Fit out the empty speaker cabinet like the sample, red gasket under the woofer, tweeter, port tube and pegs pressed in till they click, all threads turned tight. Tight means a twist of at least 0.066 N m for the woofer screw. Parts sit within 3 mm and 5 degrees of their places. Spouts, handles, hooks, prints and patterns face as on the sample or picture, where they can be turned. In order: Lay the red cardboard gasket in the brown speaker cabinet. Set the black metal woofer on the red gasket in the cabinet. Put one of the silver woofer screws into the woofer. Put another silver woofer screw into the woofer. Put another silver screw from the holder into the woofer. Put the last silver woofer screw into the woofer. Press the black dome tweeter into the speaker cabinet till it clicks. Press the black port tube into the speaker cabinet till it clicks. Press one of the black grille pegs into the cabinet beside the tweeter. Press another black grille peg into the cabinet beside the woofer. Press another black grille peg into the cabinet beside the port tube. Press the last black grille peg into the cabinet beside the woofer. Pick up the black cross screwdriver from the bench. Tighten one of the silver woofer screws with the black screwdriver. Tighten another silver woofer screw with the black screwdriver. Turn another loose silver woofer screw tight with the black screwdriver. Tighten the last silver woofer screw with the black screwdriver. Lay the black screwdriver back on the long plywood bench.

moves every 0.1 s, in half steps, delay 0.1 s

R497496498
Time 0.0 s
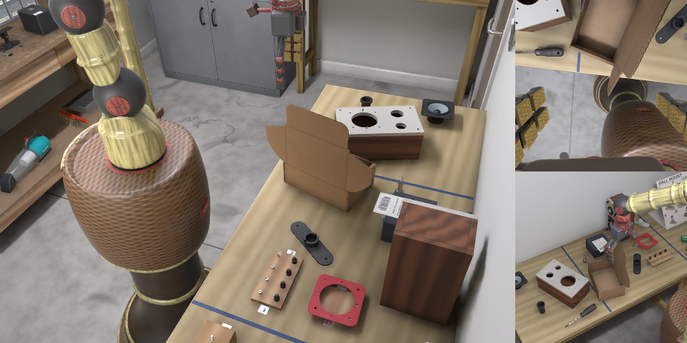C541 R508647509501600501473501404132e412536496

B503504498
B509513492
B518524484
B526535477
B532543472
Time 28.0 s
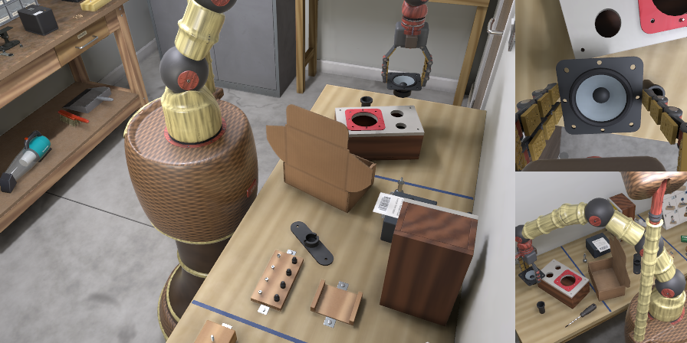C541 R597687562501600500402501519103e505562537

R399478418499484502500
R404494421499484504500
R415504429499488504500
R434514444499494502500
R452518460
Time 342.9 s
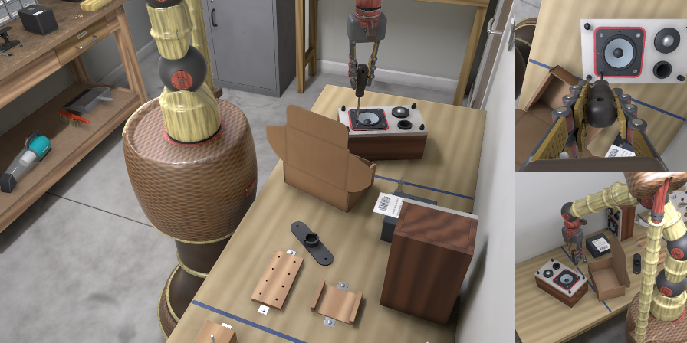C541 R560665529500600500599500515029e470542521

R497510498501486498500
R496508499500534500500
R496508499498574499500
R496508499500602500500
R496508499500618500500
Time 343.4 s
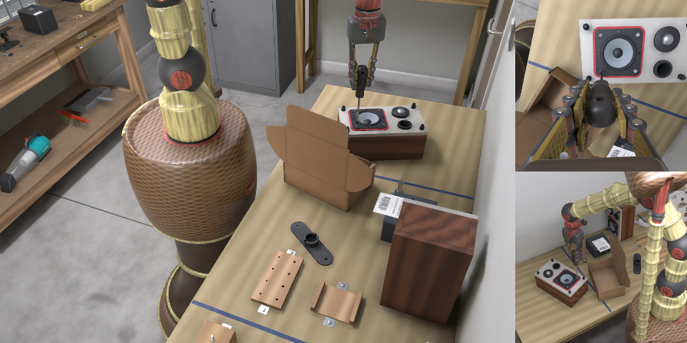C541 R560666529500600500598500478029e470542521

R496508499500624500500
R493508500498624499500
R493508500498622499500
R493508500498622499500
R494508498500624500500
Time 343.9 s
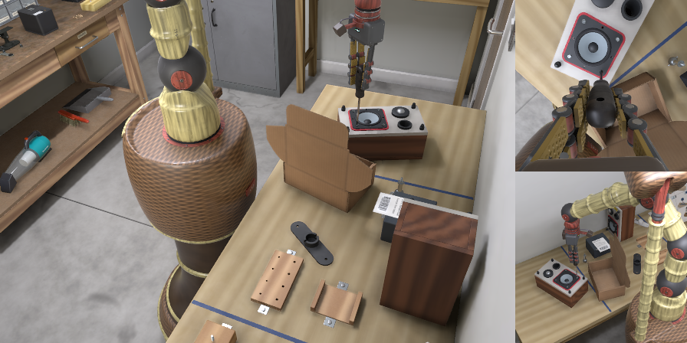C541 R560666529500600499523499403029e470542522

R494508498500624500500
R496508499500624500500
R494508501500624500500
R494508501500624500500
R496508499500624500500
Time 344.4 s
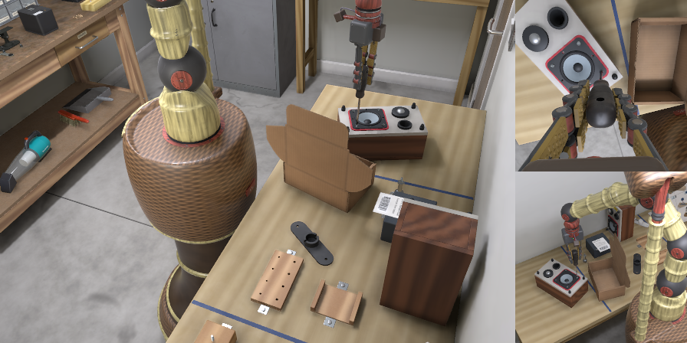C541 R560666529500600499422500437029e470543522

R496508499500624500500
R496508499500624500500
R496508499501624498500
R494508498501624498500
R494508498501624498500
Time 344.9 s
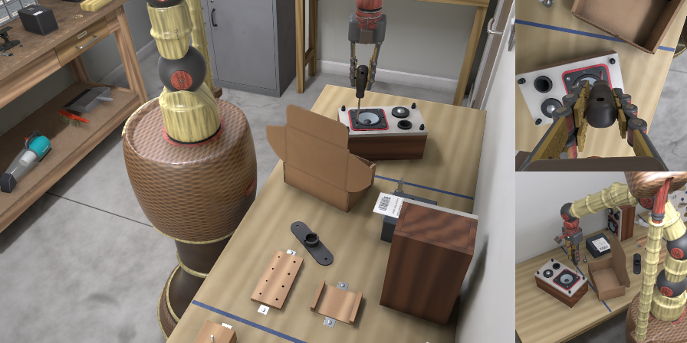C541 R560666529500600500410500543029e471543521

R496508499500622500500
R496508499500612500500
R496508499500594500500
R494508498500556500500
R494508498500522500500
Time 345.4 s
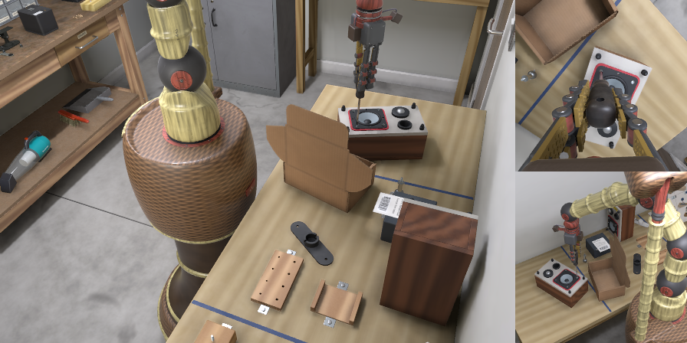C541 R560666529500600500474500597029e471543521

hold
hold
R494500498
R494492498502496501500
R496492499502464501500
R494492501502428501500
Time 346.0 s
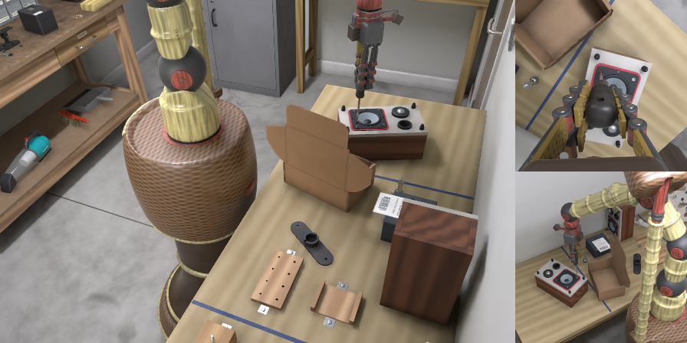C541 R560665529500600500472500596029e470542521

R494494501500400500500
R494496501502386501500
R496496499502380501500
R496496499502378501500
R496496499502378501500
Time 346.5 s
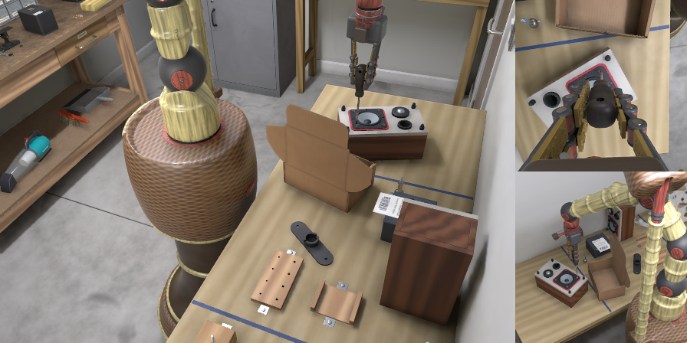C541 R560665529500600500405500530029e470542521

R496496499502380501500
R496496499502380501500
R496496499502378501500
R497496498502378501500
R497498498502378501500
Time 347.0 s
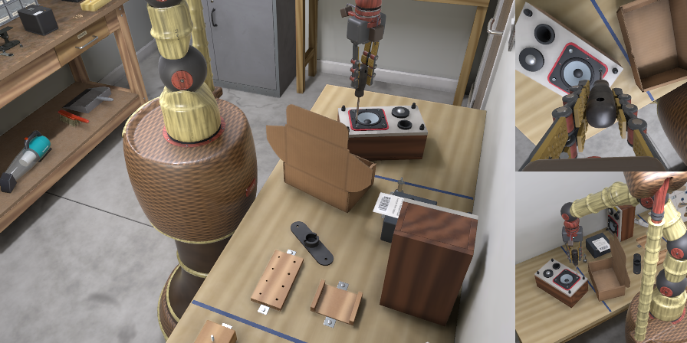C541 R559665529499600500431499427029e470542521

R497498498500380500500
R497496498501380498500
R497496498502378501500
R498496496502378501500
R498498496500378500500
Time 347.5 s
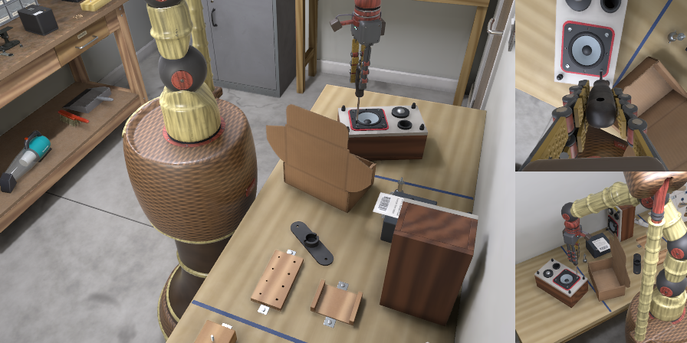C541 R559665529500600500536500407029e470542521

R498496496500378500500
R497496498500380500500
R498496499502382501500
R498496499502390501500
R498498499500408500500
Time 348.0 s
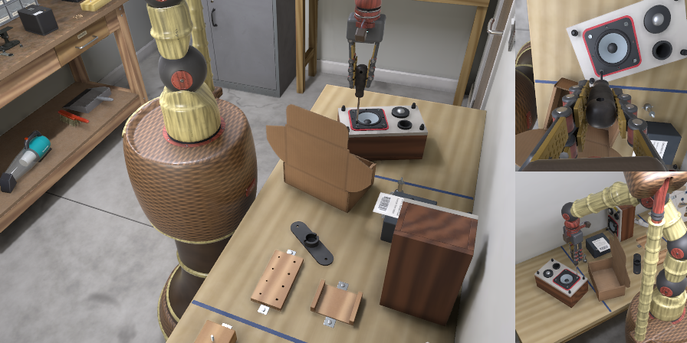C541 R560665529500600500599500490029e470542521

R498506499501446498500
R497512501501486498500
R496508499500534500500
R496508499500574500500
R496508499500602500500
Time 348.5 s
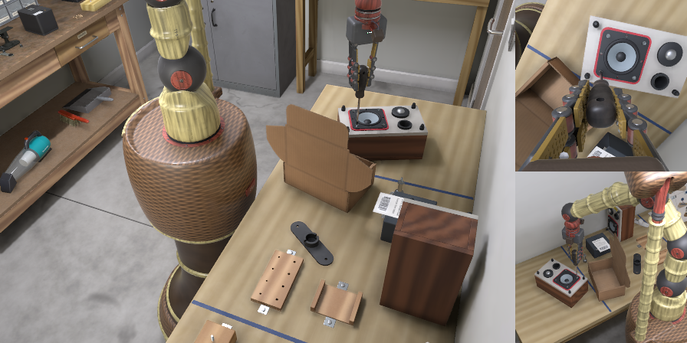C541 R560666529501600500600500506029e470542521

R496508499500616500500
R494508498500622500500
R494508498499624497500
R493508500498624499500
R494508501500624500500
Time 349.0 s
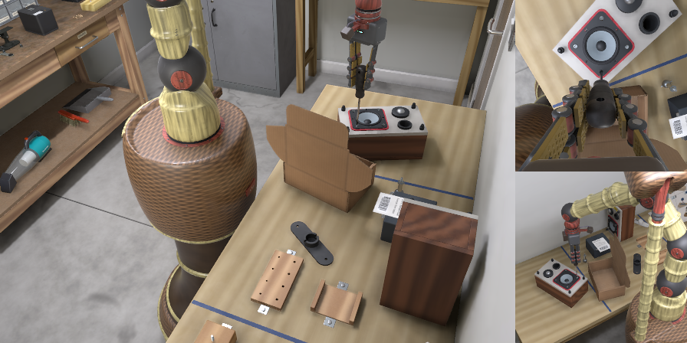C541 R560666529500600500554499416029e470542521

R496510499500624500500
R496510499500624500500
R494510501500624500500
R494510501498624499500
R494510501499624497500
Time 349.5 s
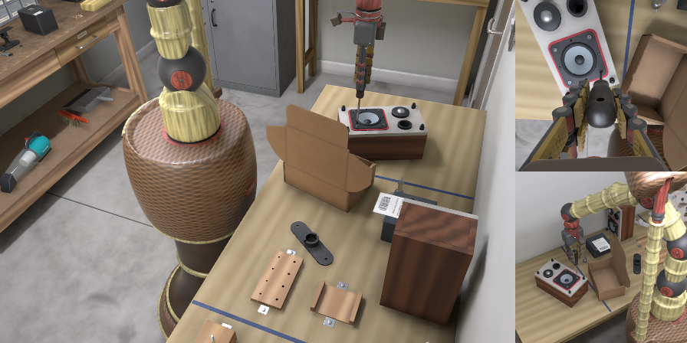C541 R560666529500600499447499415029e471543522

R496510499501622498500
R496510499501622498500
R496510499500624500500
R496510499500624500500
R496510499501624498500
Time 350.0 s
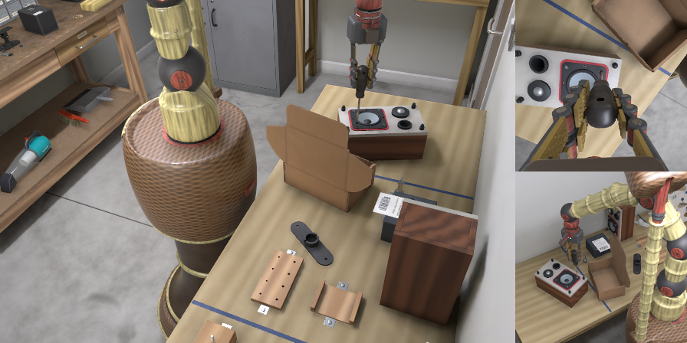C541 R560666529499600500401500510029e471543522

R497510498499624497500
R495510497499622497500
R495510497500612500500
R495510497500594500500
R494510498500558500500
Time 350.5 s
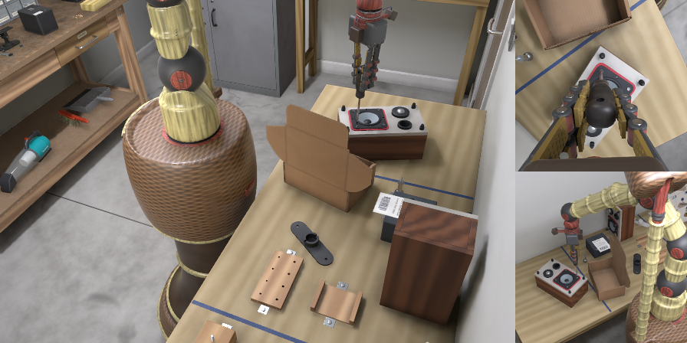C541 R560666529500600500460500592029e471543521

hold
hold
R494510498500502500500
hold
R496508499
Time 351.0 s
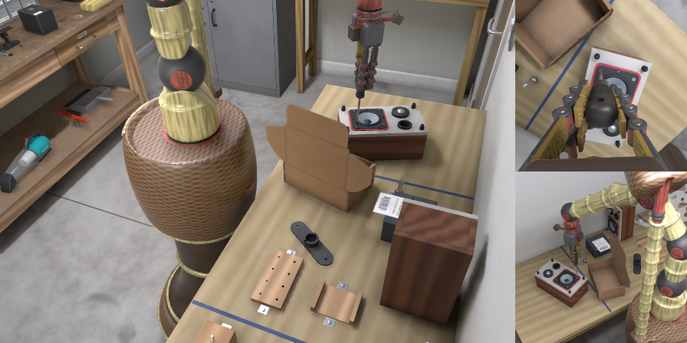C541 R560666529500600500476500597029e471543521

R496500499
R494494498500496500500
R493492500500464500500
R493492500500428500500
R494492501502400501500
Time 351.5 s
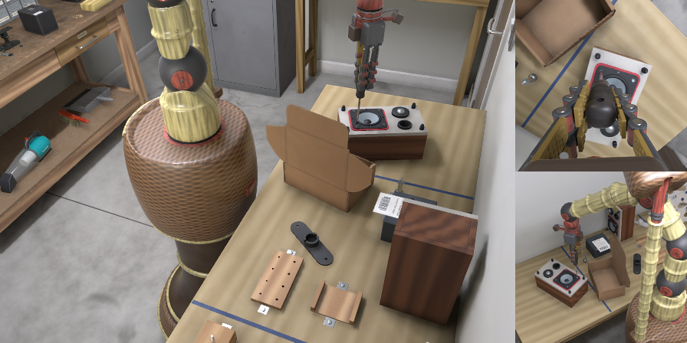C541 R560666529500600500459500591029e470542521

R494494501502386501500
R497496501502380501500
R496498499502378501500
R496496499502378501500
R494496498502380501500
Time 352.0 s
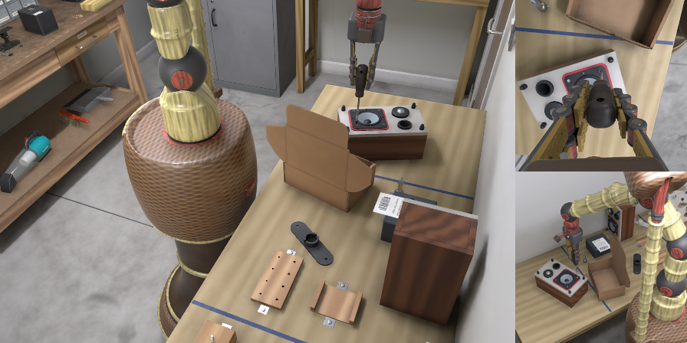C541 R560665529500600500400500508029e470542521

R494496498502380501500
R496496499502378501500
R496496499500378500500
R497498498500378500500
R495498497502378501500
